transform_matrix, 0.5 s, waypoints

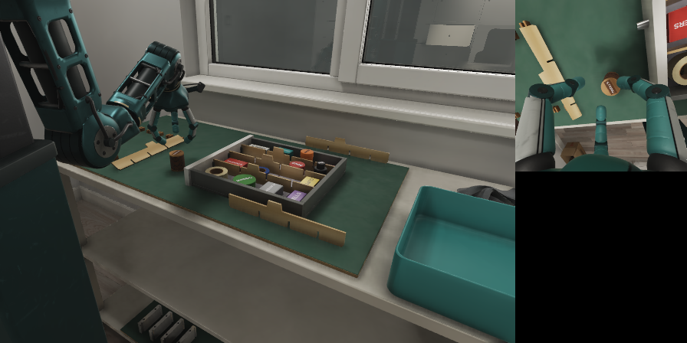R 478 -25 105, 19 6 -98, -93 -29 -20, 57, tips 0 -37 153, 31 18 153, -32 19 152. Base. Camera -342 -352 407, 89 10 -43, 12 -99 1
matrix: 0.297 -0.935 0.195 0.478 -0.955 -0.291 0.058 -0.025 0.002 -0.203 -0.979 0.105; gripper: 0.057; thumb: 0.000 -0.037 0.153; index: 0.031 0.018 0.153; middle: -0.032 0.019 0.152
base: 0.000 0.000 0.000

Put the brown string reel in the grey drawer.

matrix: 0.297 -0.933 0.202 0.478 -0.955 -0.291 0.059 -0.025 0.004 -0.210 -0.978 0.059
